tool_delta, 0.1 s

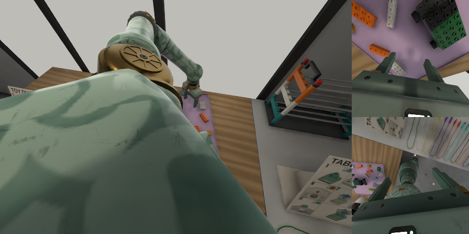R 373 165 -95, 0 100 0, 29 0 -96, 110. L 87 596 531, 0 100 -1, -62 1 79, 75. Base. Head 73 55. Camera 686, 0 82 57, 100 0 0

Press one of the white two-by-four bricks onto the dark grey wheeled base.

R500500500 L465488507499500537500 B500500500
